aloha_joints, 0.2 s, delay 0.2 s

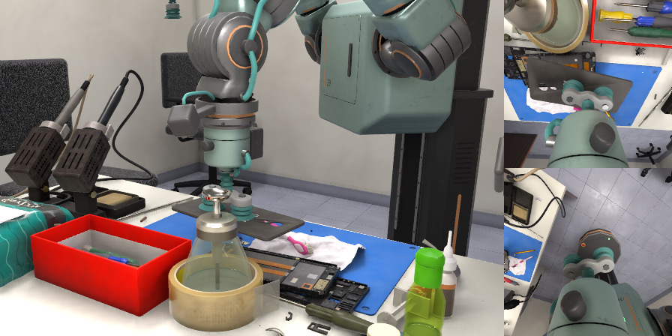R joints 151 -6 51 82 52 -66 -1, 490 13 298, 0 0 -100, 0 -100 0, 40. L joints 136 8 -42 107 -28 -31 15, 458 492 60, 0 -1 -100, 60 -80 1, 0. Torso joints 516. Camera 542 1037 256, -20 -95 -25, -98 20 1
[2.379, 0.136, -0.740, 1.860, -0.492, -0.549, 0.267, 0.00, 2.636, -0.104, 0.885, 1.429, 0.899, -1.155, -0.012, 1.00, 0.516]

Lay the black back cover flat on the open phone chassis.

[2.398, 0.212, -0.770, 1.848, -0.448, -0.557, 0.414, 0.00, 2.636, -0.104, 0.885, 1.429, 0.899, -1.155, -0.012, 1.00, 0.516]
